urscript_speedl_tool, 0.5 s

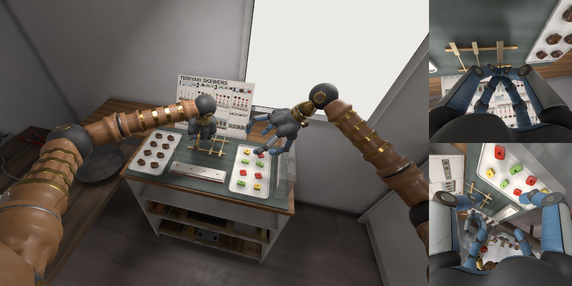R 192 567 580, -52 84 15, -40 -9 -91, 112, tips 0 -66 179, 66 0 179, 0 66 178, -66 0 178. L -68 644 698, -12 89 43, -83 15 -54, 8, tips 0 14 179, 14 0 179, 0 -14 179, -14 0 179. Base. Head 7 45. Camera 759, 0 71 71, 100 0 0

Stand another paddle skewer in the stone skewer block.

speedl(in_tool([-0.001, 0.000, 0.000, 0.00, 0.00, 0.00]), a=5) # right
rq_move(109) # right
set_thumb([0.000, 0.000, 0.000]) # right
set_index([0.000, 0.000, 0.000]) # right
set_middle([0.000, 0.000, 0.000]) # right
set_ring([0.000, 0.000, 0.000]) # right
speedl(in_tool([0.027, 0.068, -0.095, 0.44, -0.56, -0.17]), a=5) # left
rq_move(255) # left
set_thumb([0.000, 0.000, 0.000]) # left
set_index([0.000, 0.000, 0.000]) # left
set_middle([0.000, 0.000, 0.000]) # left
set_ring([0.000, 0.000, 0.000]) # left
set_base([0.000, 0.000, 0.000])
set_head([0.00, 0.00])
